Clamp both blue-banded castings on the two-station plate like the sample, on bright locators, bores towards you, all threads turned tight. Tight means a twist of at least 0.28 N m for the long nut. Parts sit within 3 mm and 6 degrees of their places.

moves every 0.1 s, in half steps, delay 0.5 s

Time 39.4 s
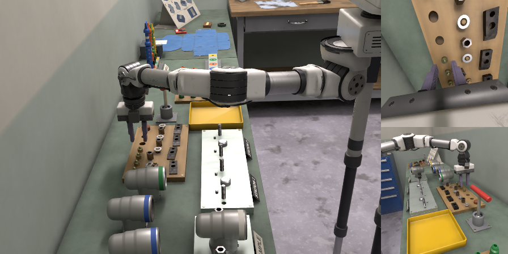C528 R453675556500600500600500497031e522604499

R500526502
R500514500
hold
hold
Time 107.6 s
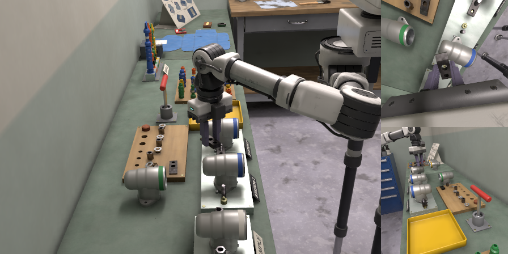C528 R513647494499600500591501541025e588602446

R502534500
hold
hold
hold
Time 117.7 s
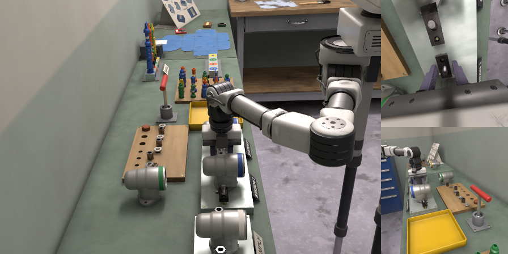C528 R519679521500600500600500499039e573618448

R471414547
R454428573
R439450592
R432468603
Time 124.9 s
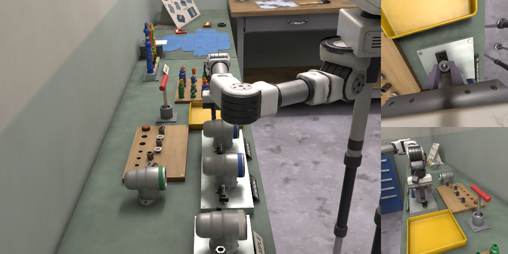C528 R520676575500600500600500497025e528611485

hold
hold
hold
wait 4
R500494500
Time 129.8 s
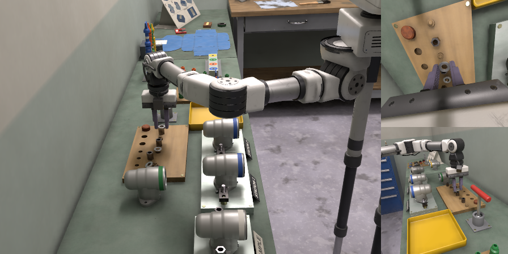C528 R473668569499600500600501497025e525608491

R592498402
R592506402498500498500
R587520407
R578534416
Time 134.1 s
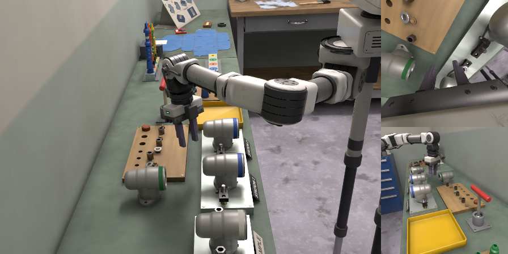C528 R489661526516598490560499580038e542600470

R480550502500482498500
R494526499500496500500
hold
hold
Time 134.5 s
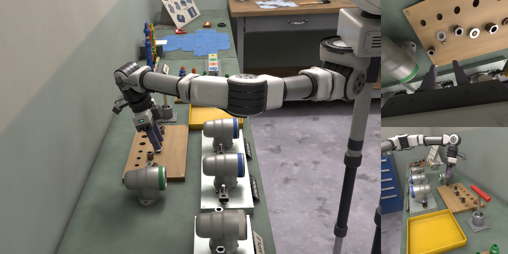C528 R467668531533594503492500600038e527608489

hold
R502516498
R502534500500502500500
R500542500
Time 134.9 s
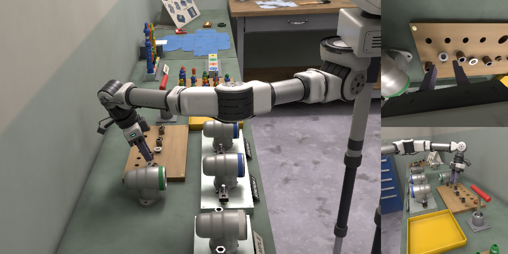C528 R463676532534594508478500598038e525612491

R500538500
R500522500
hold
hold
R500500500500500500462
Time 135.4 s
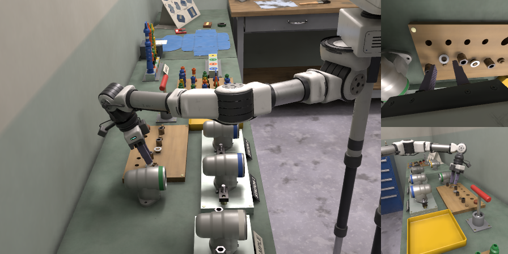C528 R463680532534594507479500598038e525615491

hold
hold
hold
hold
hold
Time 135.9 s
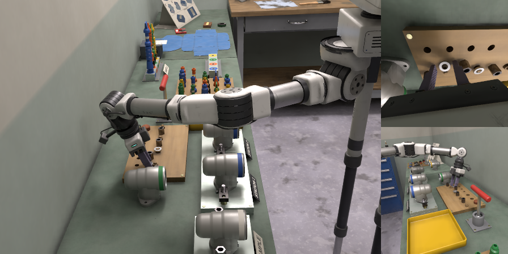C528 R463684532534594507479500598038e525616491

hold
hold
R496492500
R492478499
R496452500500498502500
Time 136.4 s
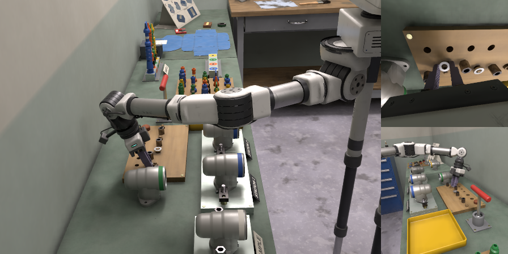C528 R463684532534594507479500598023e525616491

R510432503500492502500
R541420509497474506500
R573424514495452511500
R597440517492436515500e584450399
R611458518492428515500e591448408
R616474521489422513500e591440426
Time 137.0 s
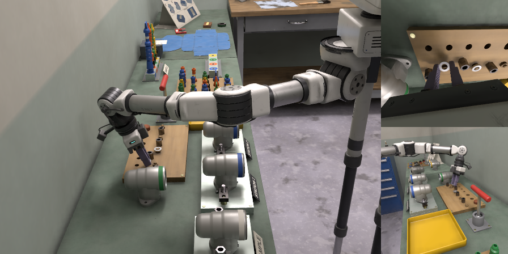C528 R463676532533594508477500597023e525611490

R619482519487420511500
R621492518485420508500e574438464
R621502516483422508500e560464470
R615520515481426506500e535498478
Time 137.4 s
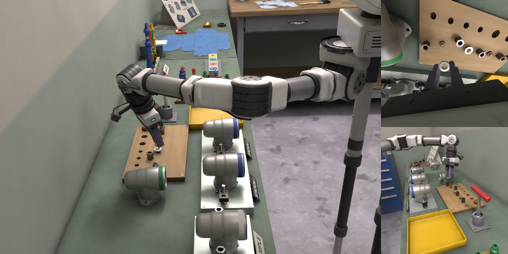C528 R477664535520597513446500584023e541600472

R601536513484434502500e515502490
R566546507490456499500e500502500
R530544503494480499500e492504501
R508528501498494500500
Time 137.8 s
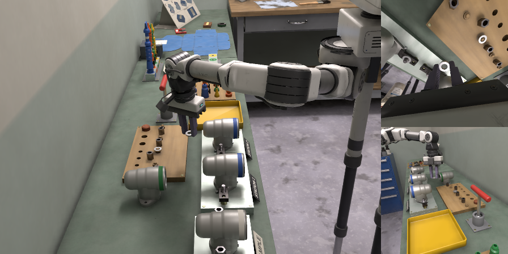C528 R505660539503600508407500536023e556588463

hold
R500502500
hold
hold
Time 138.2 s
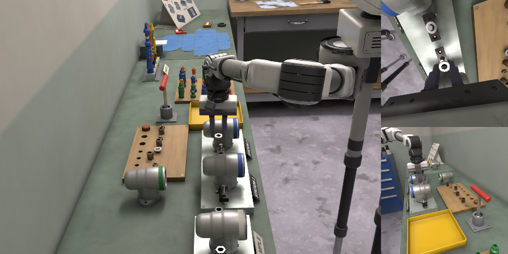C528 R519667541500600500400500504023e557589462

R498502500496500500500
R498506502492500499500
R498510502492500499500
R498514500
R500514500
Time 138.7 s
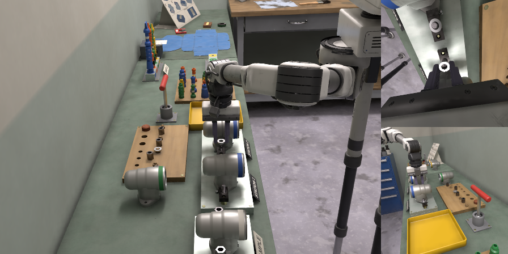C528 R519670541500600500400500503023e557590462

R500516500
R500516500
R500516500
R500512500
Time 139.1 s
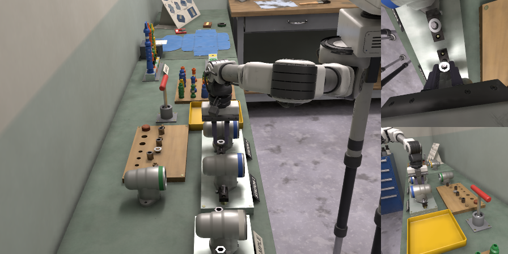C528 R519672541500600495400501503023e554589464

R500508500
R500504500
R500502500
hold
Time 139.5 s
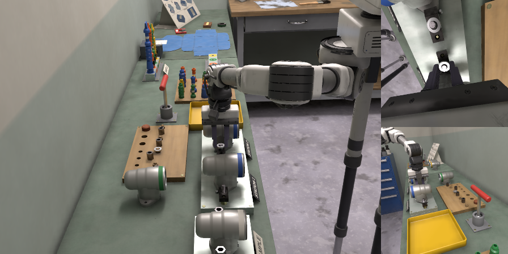C528 R519675541500600495400501503023e553590464

hold
R500500500500500500516
hold
hold
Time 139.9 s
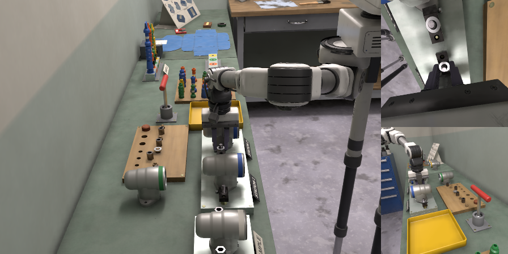C528 R519676541500600495400501503023e553591464

hold
hold
hold
R500490500
R500472500
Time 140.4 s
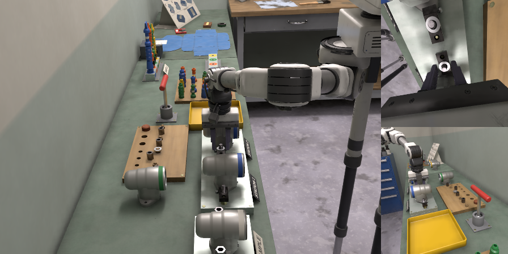C528 R519676541500600495400501503039e553591464

R488448503
R467428506
R438430515502500500500
R409452524
R390478528504500500500
R382496529e436526547
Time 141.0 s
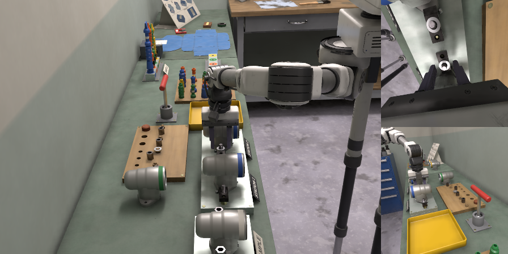C528 R518671541500600496400500503039e554588464

R382510529504500500500
R382520529
R388534528504500502500
R403550523
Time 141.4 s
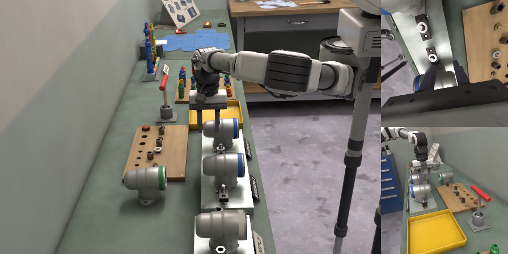C528 R504660545500600497400500503039e547586471

R430560516502500502500
R461558510
R486542502
R498520502
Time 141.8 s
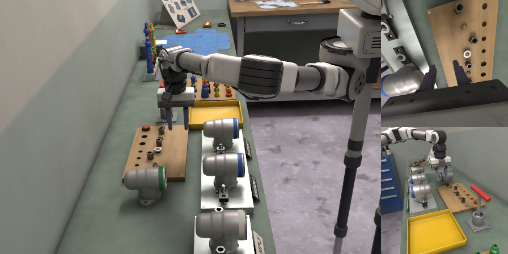C528 R480663551501600499400501503039e534593482

R500506500
hold
hold
R500516500
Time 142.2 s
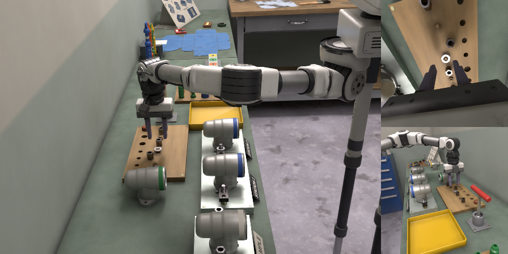C528 R468674554501600500400501503039e528601488

R500530500
R500540500
R498536500
R500522500
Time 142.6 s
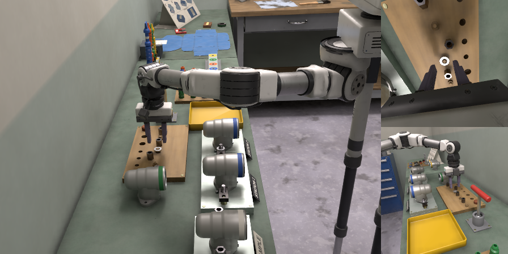C528 R468676554500600500400500503039e528601488

R500508500
hold
hold
R500500500500500500461
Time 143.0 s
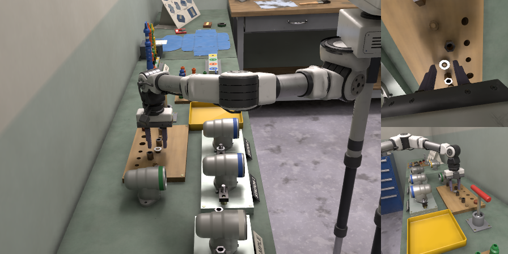C528 R468682554500600500400500503039e527604488

hold
hold
hold
hold
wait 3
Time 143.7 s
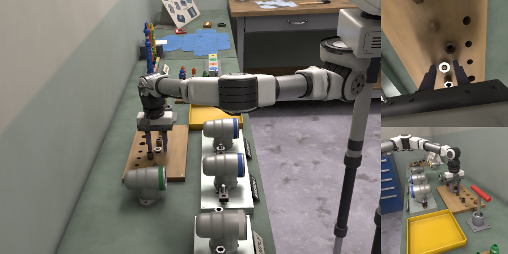C528 R468684554500600500400500503039e527605488

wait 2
R500476498
R500448496
R512414483
R526400467
R547406439e555450442
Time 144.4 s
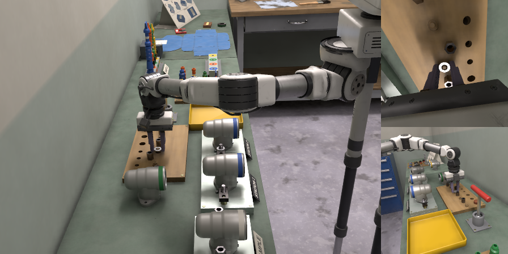C528 R468684554500600500400500503025e527605488

R564426417e573460424
R574450400
R580466394
R582478393
